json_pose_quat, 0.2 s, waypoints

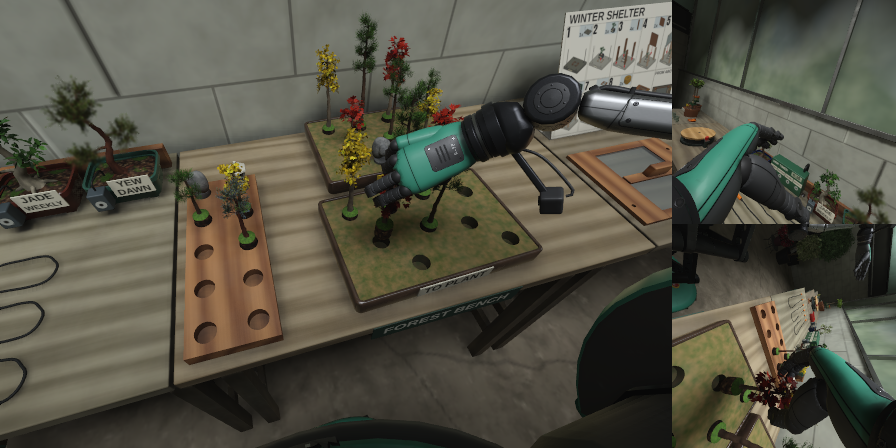R 406 -221 1034, 58 12 -81, -20 98 0, 44, tips 15 16 124, 24 75 125, 7 75 126, -10 43 56, -22 42 51. L 286 496 1258, 86 -29 -43, -46 -79 -40, 96, tips 15 12 123, 21 -106 124, 4 -106 125, -13 -107 122, -28 -104 102. Base. Head -17 48. Camera 94 -24 1383, 60 -20 -78, -30 -95 1
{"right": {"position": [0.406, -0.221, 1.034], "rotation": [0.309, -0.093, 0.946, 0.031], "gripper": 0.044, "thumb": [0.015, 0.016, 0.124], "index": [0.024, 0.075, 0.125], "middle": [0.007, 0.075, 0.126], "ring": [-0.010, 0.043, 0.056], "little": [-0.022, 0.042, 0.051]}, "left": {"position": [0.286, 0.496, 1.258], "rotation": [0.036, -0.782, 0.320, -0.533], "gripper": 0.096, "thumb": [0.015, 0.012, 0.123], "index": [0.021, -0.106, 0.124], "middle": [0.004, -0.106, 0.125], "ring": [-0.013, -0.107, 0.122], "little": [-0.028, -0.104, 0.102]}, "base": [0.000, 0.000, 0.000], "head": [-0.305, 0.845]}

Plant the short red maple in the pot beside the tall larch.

{"right": {"position": [0.405, -0.220, 1.032], "gripper": 0.029, "thumb": [0.016, 0.028, 0.123], "index": [0.024, 0.069, 0.124], "middle": [0.007, 0.070, 0.124], "ring": [-0.010, 0.043, 0.055], "little": [-0.021, 0.042, 0.051]}, "left": {"position": [0.286, 0.496, 1.259]}}
